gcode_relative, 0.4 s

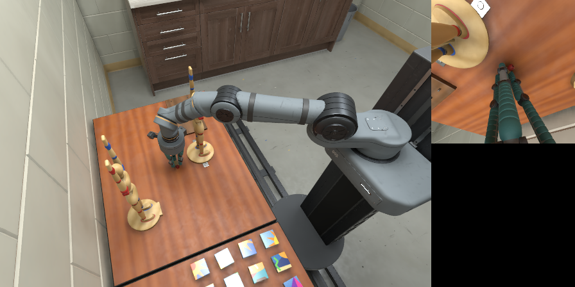R 606 -376 15, 1 -8 -100, -1 100 -8, 23. Base. Camera 672 236 920, -23 -56 -79, -92 38 0

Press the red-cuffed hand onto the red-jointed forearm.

G91 G1 X-0.1 Y0.1 Z7.9 A0.0 B0.0 C0.0 S0.0
